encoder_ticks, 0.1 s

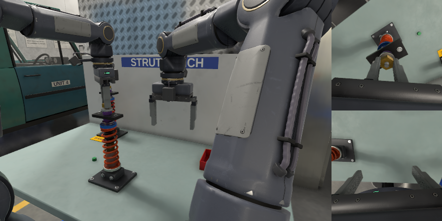R joints -17 30 23 81 -27 85 45, 444 -34 259, 0 0 -100, 0 -100 0, 110. L joints -25 18 -15 79 -15 87 148, 463 210 299, 0 0 -100, 69 73 0, 26. Torso joints 410. Base. Camera -92 -199 455, 91 32 -27, 33 -95 -1
1853,2393,2314,2975,1739,3010,2560,110,1766,2255,1875,2946,1876,3040,3732,26,410,0,0,2048

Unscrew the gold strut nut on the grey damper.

1853,2392,2314,2975,1739,3010,2560,110,1765,2256,1874,2944,1878,3040,3742,38,410,0,0,2048
